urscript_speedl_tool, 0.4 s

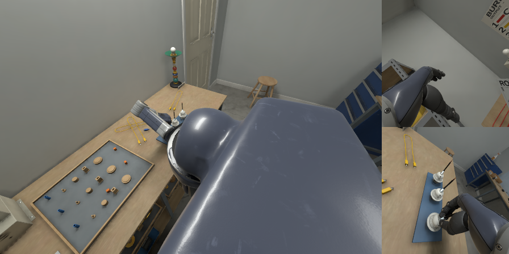R -163 617 591, 0 100 -1, 79 0 62, 3, tips 15 36 124, 24 53 125, 7 55 126, -9 42 56, -22 42 51. L -499 329 -387, -56 62 -55, 58 77 27, 96, tips 15 12 123, 21 -106 124, 4 -106 125, -13 -107 122, -28 -104 102. Base. Head -70 46. Camera 721, 0 72 69, 100 0 0

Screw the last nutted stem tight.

speedl(in_tool([-0.003, -0.002, 0.000, 0.00, -0.01, -2.17]), a=5) # right
rq_move(228) # right
set_thumb([0.000, -0.004, 0.000]) # right
set_index([0.000, 0.010, 0.001]) # right
set_middle([0.000, 0.010, 0.001]) # right
set_ring([0.001, -0.002, 0.003]) # right
set_little([0.000, 0.000, 0.000]) # right
speedl(in_tool([-0.001, 0.000, -0.001, 0.00, 0.00, 0.00]), a=5) # left
rq_move(0) # left
set_thumb([0.000, 0.000, 0.000]) # left
set_index([0.000, 0.000, 0.000]) # left
set_middle([0.000, 0.000, 0.000]) # left
set_ring([0.000, 0.000, 0.000]) # left
set_little([0.000, 0.000, 0.000]) # left
set_base([0.000, 0.000, 0.000])
set_head([0.00, 0.00])
